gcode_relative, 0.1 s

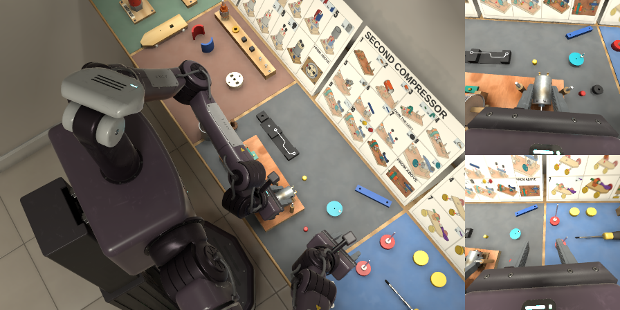R 430 -276 147, 63 11 -77, 17 -98 0, 55. L 381 -56 52, 64 0 -77, 0 -100 0, 35. Base. Camera 99 -461 1516, 14 37 -92, 87 -49 -7

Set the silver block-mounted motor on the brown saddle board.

T2 G91 G1 X0.0 Y0.0 Z0.0 A0.0 B0.0 C0.0 S50.0
